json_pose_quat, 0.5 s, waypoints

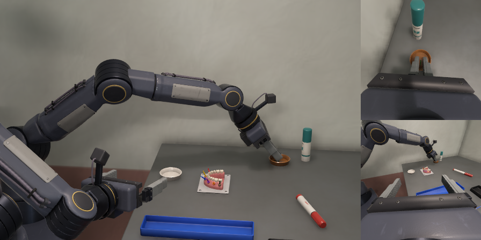R 378 -204 1004, 49 86 -16, 87 -49 5, 110. L 764 161 876, 63 -3 -78, -6 -100 0, 10. Camera 406 -1247 1537, 6 93 -36, 100 -7 -1
{"right": {"position": [0.378, -0.204, 1.004], "rotation": [0.309, -0.649, -0.399, -0.570], "gripper": 0.110}, "left": {"position": [0.764, 0.161, 0.876], "rotation": [0.008, 0.943, -0.028, 0.332], "gripper": 0.010}}

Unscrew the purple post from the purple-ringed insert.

{"right": {"position": [0.436, -0.126, 0.979], "rotation": [0.261, -0.750, -0.395, -0.461], "gripper": 0.033}, "left": {"position": [0.751, 0.162, 0.962], "rotation": [0.008, 0.942, -0.029, 0.335], "gripper": 0.071}}
